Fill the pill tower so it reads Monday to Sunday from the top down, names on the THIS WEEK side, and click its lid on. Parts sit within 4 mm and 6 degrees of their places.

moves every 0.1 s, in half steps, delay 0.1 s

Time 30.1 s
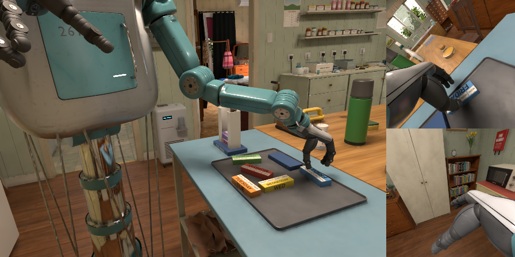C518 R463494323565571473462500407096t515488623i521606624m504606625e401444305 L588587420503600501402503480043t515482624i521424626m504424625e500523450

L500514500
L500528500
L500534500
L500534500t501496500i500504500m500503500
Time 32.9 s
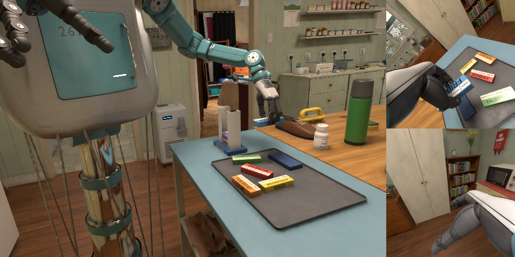C518 R463494323565571474462500407096t515488623i521606624m504606625e401444305 L558559459501600498476502597031t515475624i521430625m504429625e496492518

L457460568499572502500e501472515
L457468568500572500500e506470513
L455476567500572500500
L455486567501572503500
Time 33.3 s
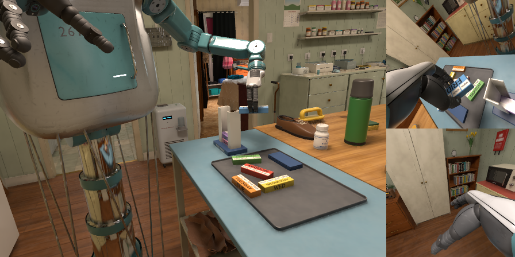C518 R463494323565571473462500407096t515488623i521606624m504606625e401444305 L548551473500600497530503595031t515475624i521430625m504429625e496486522

L455494567501572503500e506494500
L457498568502572501500e502496501
L457500566502572501500
L459502560502566501500
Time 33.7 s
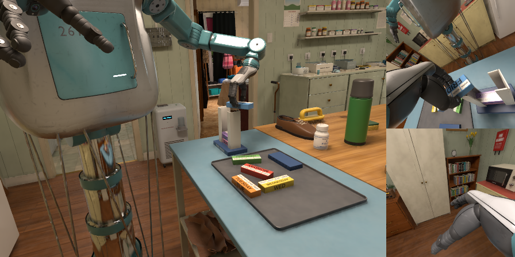C518 R463494323565571473462500407096t515488623i521606624m504606625e401444305 L538549487499600498575503566031t515475624i521430625m504429625e497483523

L464502553502556501500
L475500538502540501500
L486500523502524501500
L494500511502512501500
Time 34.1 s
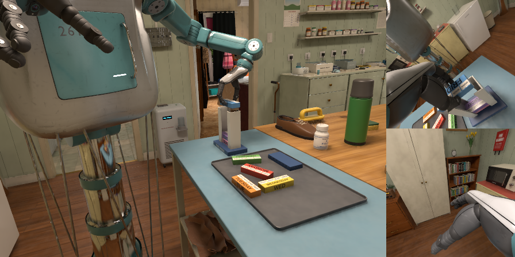C518 R463494323565571473462500407096t515488623i521606624m504606625e401444305 L531549497498600499594502534031t515475624i521430625m504429625e495480525

hold
hold
hold
L501510503
L501518503502498501500
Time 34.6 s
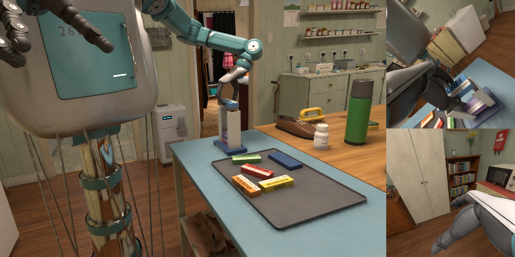C518 R463494323565571473462500407096t515488623i521606624m504606625e401444305 L531549498497600499595503531031t515475624i521430625m504429625e496479525

L499524502
L500528500
L500544500
L500560500
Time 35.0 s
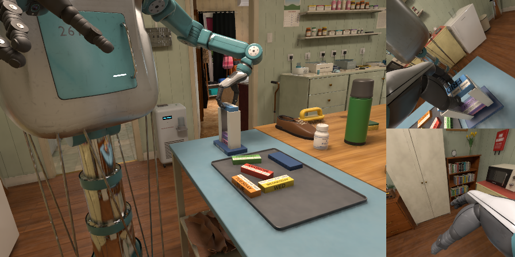C518 R463494323565571473462500407096t515488623i521606624m504606625e401444305 L531554498497600500595503532031t515475624i521430625m504429625e497481524

L500572500
L502578501e521530475
L501572498
L501560498
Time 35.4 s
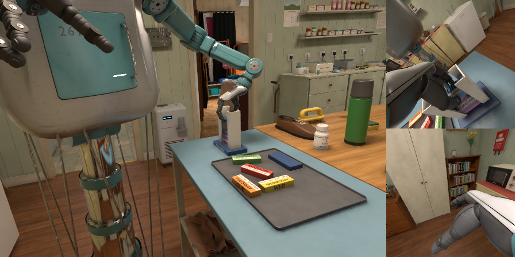C518 R463494323565571473462500407096t515488623i521606624m504606625e401444305 L531570498497600500595503532031t515475624i521430625m504429625e500487519

L500546500
L500532500t501489498i499507499
L500520500t500496500i500502500m500501500
L500512500t500501500i500499500m500499500
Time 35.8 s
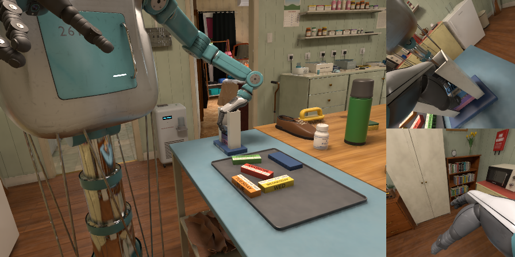C518 R463494323565571473462500407096t515488623i521606624m504606625e401444305 L531580498497600500595503532031t515476624i521429625m504429625e502493515

Lt500501500m500498500
Lt500502500i500498500m500498500
Lt500502500i500498500m500497500
Lt500505500i500496500m500496500
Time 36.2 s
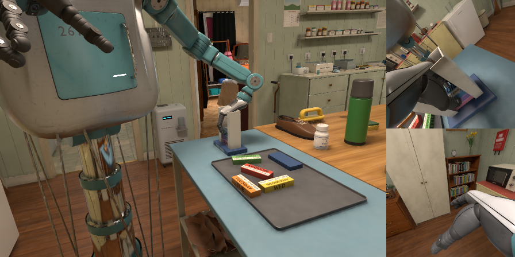C518 R463494323565571473462500407096t515488623i521606624m504606625e401444305 L531582498497600500595503532036t515478624i521427625m504427625e502494514

Lt500505500i500496500
hold
L500498500
L500488500
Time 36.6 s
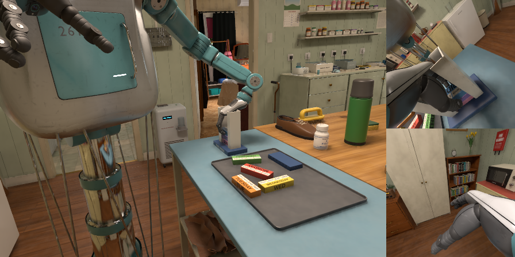C518 R463494323565571473462500407096t515488623i521606624m504606625e401444305 L531582498497600500595503532045t515483624i521423625m504423625e502494514

L500474500
L500448500
L500420500
L500400500
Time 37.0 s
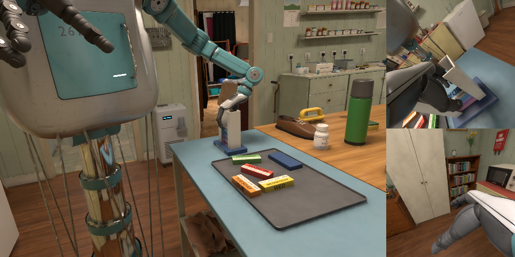C518 R463494323565571473462500407096t515488623i521606624m504606625e401444305 L531573498497600500595502532045t515483624i521423625m504423625e501490517

L500394500t500501500
L500410500499494502500
L501432496499484502500
L503460490499468502500
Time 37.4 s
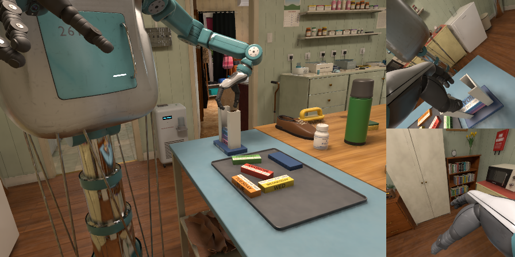C518 R463494323565571473462500407096t515488623i521606624m504606625e401444305 L531553498497600500594502535046t515484624i521423625m504423625e497480524

L504484487500454500500
L506496483500442500500
L505498478500434500500e452542499
L506500477498430499500
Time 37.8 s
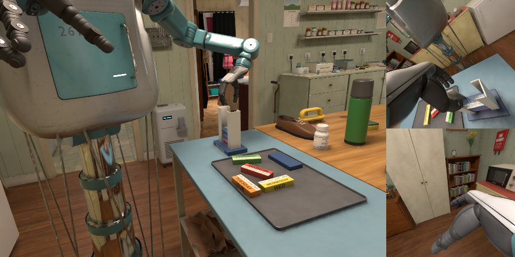C518 R463494323565571473462500407096t515488623i521606624m504606625e401444305 L532549494497600500575502566046t515484624i521423625m504423625e491482526

L505502478498428499500e441544493
L507500479500428500500e437548486
L507500479500430500500
L505502478500430500500
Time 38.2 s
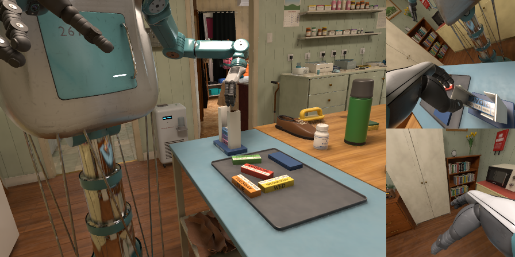C518 R463494323565571473462500407096t515488623i521606624m504606625e401444305 L534549490498600498531503595046t515484624i521423625m504423625e479492524

L505502478500430500500
L505500478500430500500
L506500477500430500500
L506500477501428498500
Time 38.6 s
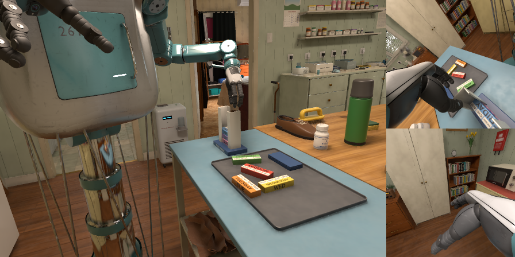C518 R463494323565571473462500407096t515488623i521606624m504606625e401444305 L535549485499600498479502598046t515484624i521423625m504423625e465498521

L506500477499428497500
L505500478498430499500
L507500479500430500500
L507500477500430500500
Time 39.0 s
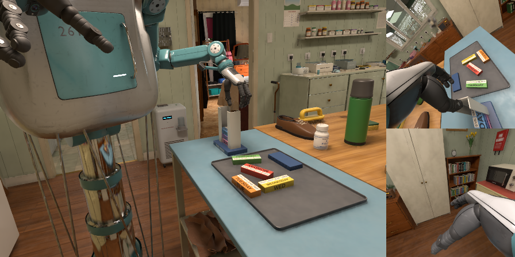C518 R463494323565571473462500407096t515488623i521606624m504606625e401444305 L536549480501600498432502573046t515484624i521423625m504423625e453503515

L506502477500430500500
L506508477500428500500e474540443
L505516478500428500500e484530453
L507528479500430500500e491532451
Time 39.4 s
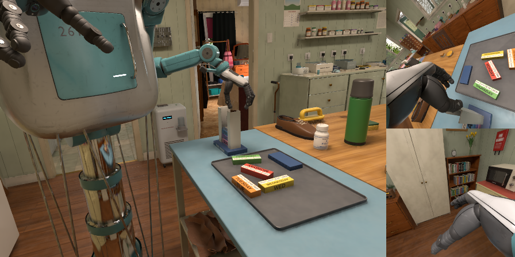C518 R463494323565571473462500407096t515488623i521606624m504606625e401444305 L537550475502600499404502528046t515484624i521423625m504423625e445512503

L507540479500428500500e500536441
L507546479502428501500e508538437
L507548479503428499500e518536439
L507548479503430499500e529534444
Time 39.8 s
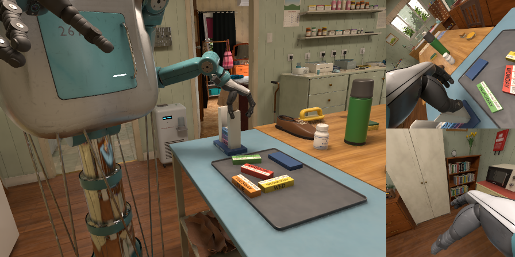C518 R463494323565571473462500407096t515488623i521606624m504606625e401444305 L539559470502600500403502476046t515484624i521423625m504423625e445519491

L507548479500430500500e540530450
L509548480500428500500e550528455
L509548480503428499500e560524458
L507548479502430501500e566520460
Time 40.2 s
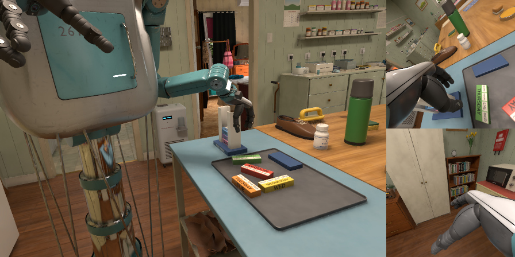C518 R463494323565571473462500407096t515488623i521606624m504606625e401444305 L540570465502600501429502430046t515484624i521423625m504423625e453526480

L507548479500430500500e565516450
L507548479500430500500e556516430
L507546479500434500500e549510419
L506544483500446500500
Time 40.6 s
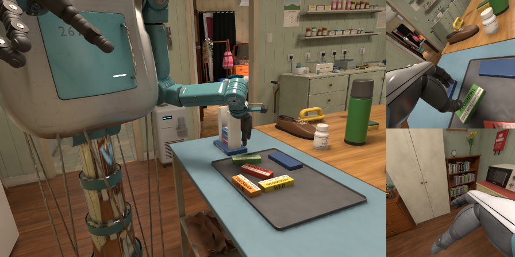C518 R463494323565571473462500407096t515488623i521606624m504606625e401444305 L542580461501600502473503404046t515484624i521423625m504423625e467530468

L504538487500460500500
L501528492500476500500
L499516496500490500500
L500508500
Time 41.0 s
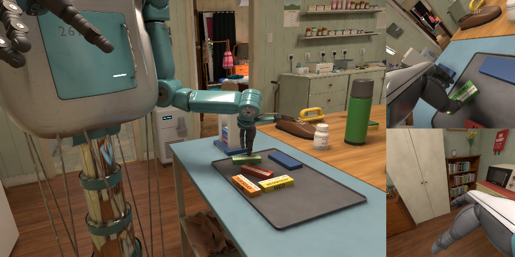C518 R463494323565571473462500407096t515488623i521606624m504606625e401444305 L542587458500600503499503400046t515484624i521423625m504423625e474530457

hold
hold
L501510498500500500500
L499522496
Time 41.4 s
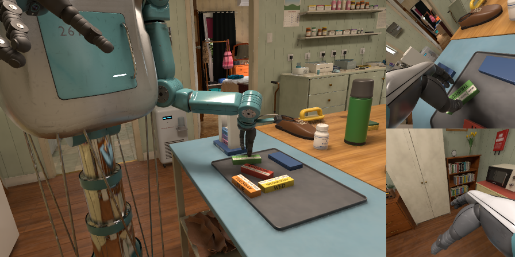C518 R463494323565571473462500407096t515488623i521606624m504606625e401444305 L542588458500600503500503400046t515484624i521423625m504423625e474530456

L499530496
L501532498t500497500i500503500m501502500
L500524500t500491500i500508500m501508500
L500514500t500488500i500512500m500511500
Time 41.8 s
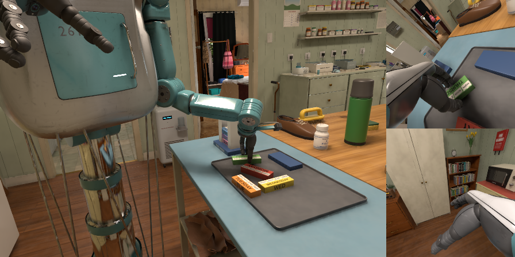C518 R463494323565571473462500407096t515488623i521606624m504606625e401444305 L542595458500600503500503400043t515482624i521425625m504424625e475530455

L500506500t500499500i500501500m500499500
Lt501495499i500503499m500499500
L500502500t501488497i500506498m500501499
Lt502485497i500509498m500505499
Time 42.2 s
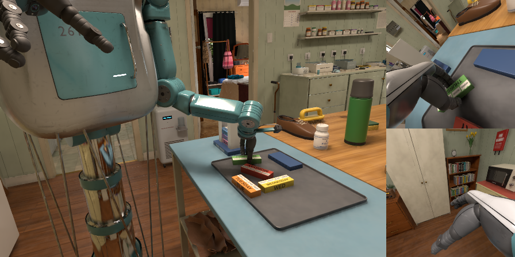C518 R463494323565571473462500407096t515488623i521606624m504606625e401444305 L542596458500600503500503400034t515477624i521429625m504428625e476530455

L500498500
L500488500t501486497i499511498m500505499
L500472500t501486497
L501446504500506500500m500505499
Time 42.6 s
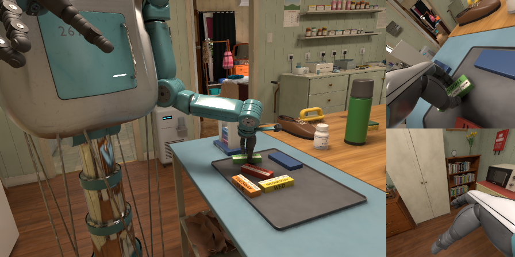C518 R463494323565571473462500407096t515488623i521606624m504606625e401444305 L542594458500600503500503400031t515476624i521430625m504429625e475530455

L502422507500516500500i500511497
L505400512500532500500e481502546
L507388517500546500500e483500566
L508384521500558500500e487494580
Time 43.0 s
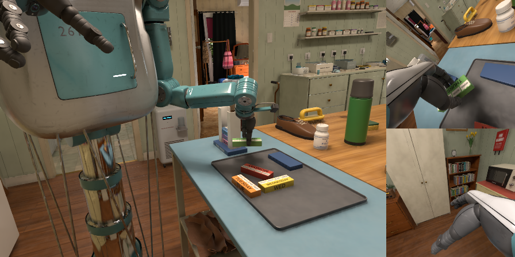C518 R463494323565571474462500407096t515488623i521606624m504606625e401444305 L543576460501600503483503402031t515476624i521431625m504429625e471530460

L508388526500566500500e492486588
L508408526501568503500e493480592
L506430525501570503500e491474594
L506458525500570500500e479466596
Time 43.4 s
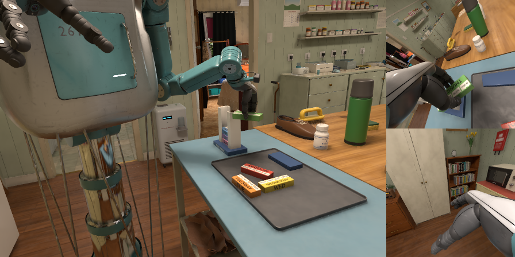C518 R463494323565571474462500407096t515488623i521606624m504606625e401444305 L545554465501600502439503421031t515476624i521431625m504429625e469528479

L505480525500570500500e469456595
L504492527500568500500e467446594
L502498526498568499500e470436593
L503500524498568499500e475428591
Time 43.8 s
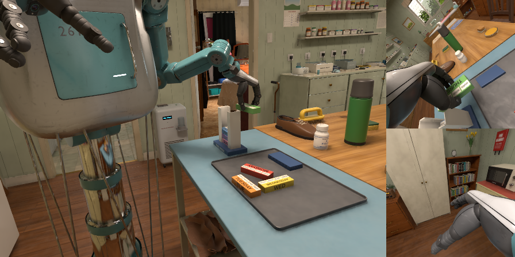C518 R463494323565571474462500407096t515488623i521606624m504606625e401444305 L546549470502600502407503463031t515476624i521431625m504429625e463518499

L501500523498568499500
L498502525500568500500
L498502525500568500500e497424560
L499500523497568501500e498444539
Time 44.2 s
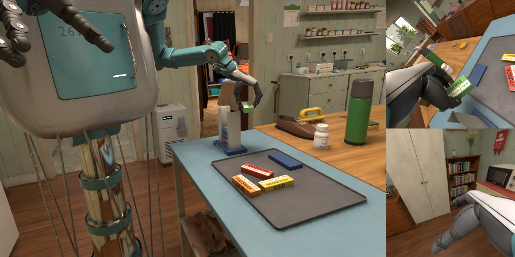C518 R463494323565571474462500407096t515488623i521606624m504606625e401444305 L546550476502600501401502514031t515476624i521431625m504429625e460501518

L497500522497566501500e503454528
L495500522500566500500e512464523
L495500522500566500500e517480514
L494500519500566500500e517504499
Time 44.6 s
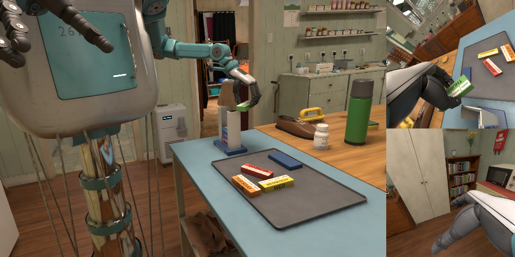C518 R463494323565571474462500407096t515488623i521606624m504606625e401444305 L545550481501600499423502564031t515476624i521431625m504429625e462490526

L492498518500568500500e521524488
L490500518498570499500e528538480
L490500518498572499500e537536478
L489500520500572500500e547514490
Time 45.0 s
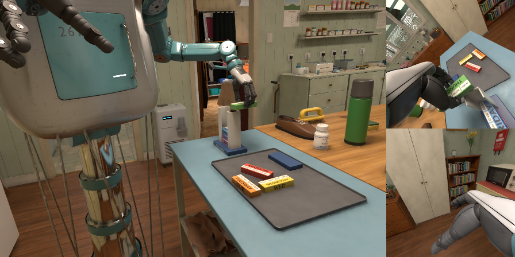C518 R463494323565571474462500407096t515488623i521606624m504606625e401444305 L543550485501600497458503591031t515476624i521431625m504429625e465494523

L487500519502570501500
L486500518502570501500
L486500518500570500500
L486500518500570500500
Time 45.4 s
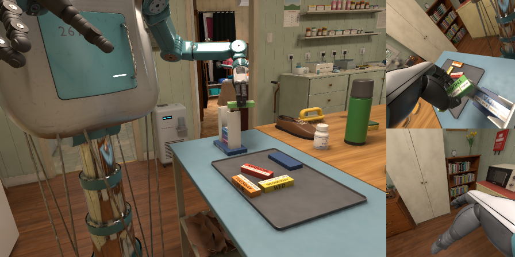C518 R463494323565571473462500407096t515488623i521606624m504606625e401444305 L540550489500600497510503599031t515476624i521431625m504429625e476494523

L486500518502570501500
L483500520502570501500
L481500519500568500500
L480500517500568500500
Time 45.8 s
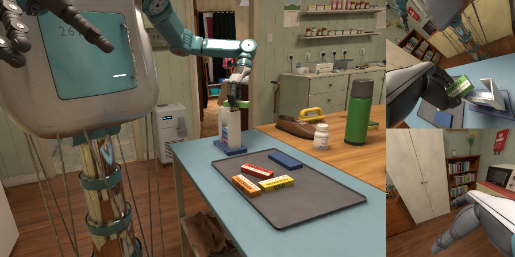C518 R463494323565571473462500407096t515488623i521606624m504606625e401444305 L537550493499600498558503581031t515476624i521431625m504429625e487489523

L480500517502568501500
L480500515502562501500
L484500511500552500500e518476504
L487500508500536500500
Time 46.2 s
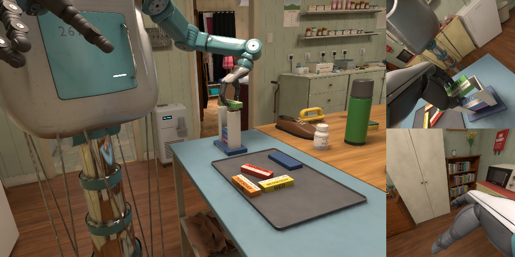C518 R463494323565571473462500407096t515488623i521606624m504606625e401444305 L532550496498600499589502545031t515476624i521431625m504429625e493485524

L492500506500522500500
L497500503500510500500
hold
hold
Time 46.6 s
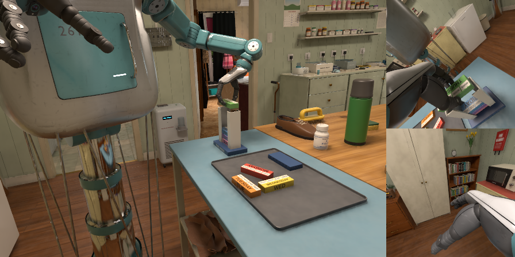C518 R463494323565571473462500407096t515488623i521606624m504606625e401444305 L531550498498600499595502531031t515476624i521431625m504429625e494482524

L500510500500498500500
L498520499500496500500
L498528499
L500534500
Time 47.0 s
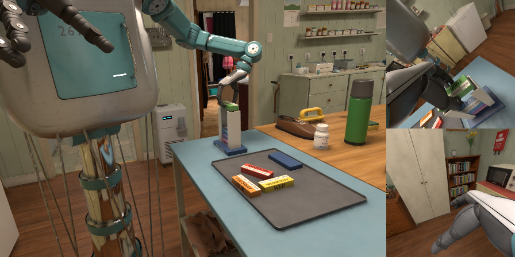C518 R463494323565571473462500407096t515488623i521606624m504606625e401444305 L531553497498600499594503533031t515476624i521431625m504429625e494483524

L500552500
L500570500
L499576497
L499572497
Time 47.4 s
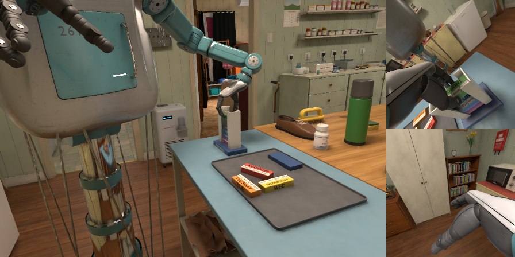C518 R463494323565571473462500407096t515488623i521606624m504606625e401444305 L531565497497600499594503533031t515476624i521431625m504430625e496487521

L500556500
L500540500t501488498i499507499m500504499
L498526499t500496500i500503500m500501500
L498514499t500501500i500499500m500499500
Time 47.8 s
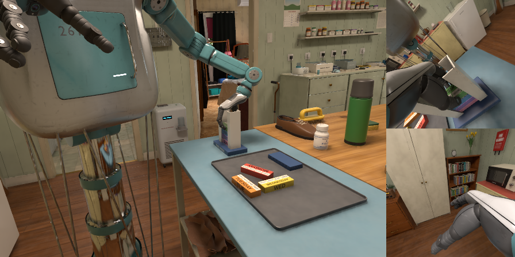C518 R463494323565571473462500407096t515488623i521606624m504606625e401444305 L530576497497600499594503533032t515476624i521430625m504430625e498493516

Lt500501500i500499500m500498500
L500504500t500501500i500498500m500498500
Lt500502500i500498500m500497500
Lt500505500i500495500m500496500
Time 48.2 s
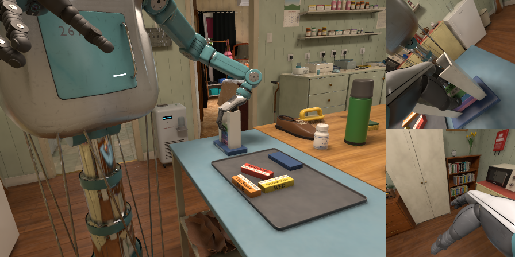C518 R463494323565571473462500407096t515488623i521606624m504606625e401444305 L530578497498600499594503533036t515479625i521428626m504427625e498494516

hold
Lt500503500
L500498500
L500488500
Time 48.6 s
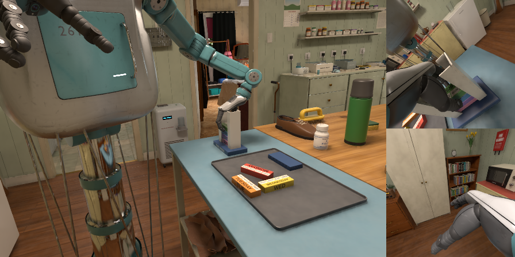C518 R463494323565571473462500407096t515488623i521606624m504606625e401444305 L530578497498600499594503533044t515483625i521424626m504424625e498494516

L500474500
L500448500
L500424500
L500408500
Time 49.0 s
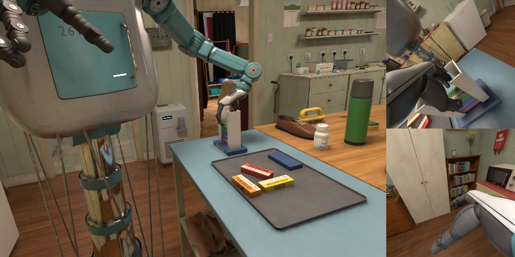C518 R463494323565571473462500407096t515488623i521606624m504606625e401444305 L530569497498600499594502533044t515483625i521424626m504424625e497491518

L501404496499498502500
L506422483499490502500
L510446463500480500500
L517474434500466500500
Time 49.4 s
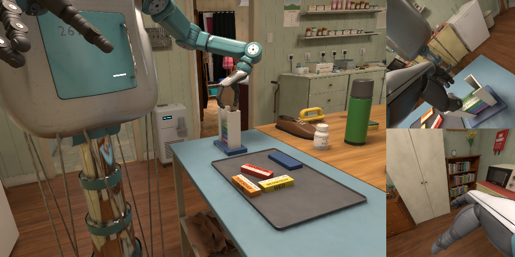C518 R463494323565571473462500407096t515488623i521606624m504606625e401444305 L531551495498600499593502538044t515483625i521424626m504424625e494484523

L523498411500454500500e513520485
L528520395501444498500e515528480
L529536385501438498500
L530548382501438498500
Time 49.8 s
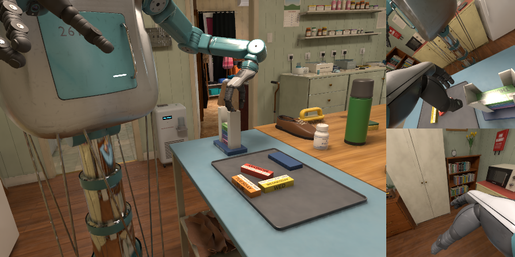C518 R463494323565571473462500407096t515488623i521606624m504606625e401444305 L536552475499600500573501568044t515483625i521424626m504424625e496488521

L530556382501438498500
L530560382501436498500
L530562382501436498500
L530562382501436498500
